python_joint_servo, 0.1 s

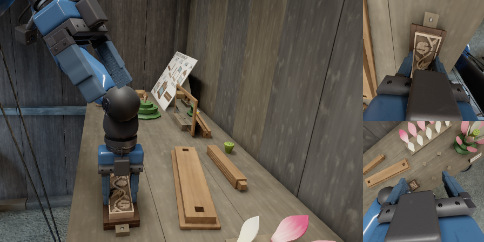R joints 10 -9 142 0 -98 0, 439 -280 329, 56 -10 -82, -17 -98 0, 94. L joints -45 27 48 0 -74 -30, 429 -129 35, 0 0 -100, -97 -26 0, 51. Torso joints 845. Base. Camera 543 -712 423, 2 95 -31, 100 0 8
right.servo_j([0.176, -0.160, 2.475, 0.001, -1.708, 0.000])
right.gripper.move(0.094)
left.servo_j([-0.780, 0.465, 0.829, -0.003, -1.296, -0.531])
left.gripper.move(0.051)
torso.move(0.845)
base.move(0.000, 0.000, 0.000)

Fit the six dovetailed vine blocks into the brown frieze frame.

right.servo_j([0.176, -0.160, 2.474, 0.001, -1.708, -0.001])
left.servo_j([-0.780, 0.472, 0.806, -0.003, -1.279, -0.531])
left.gripper.move(0.041)
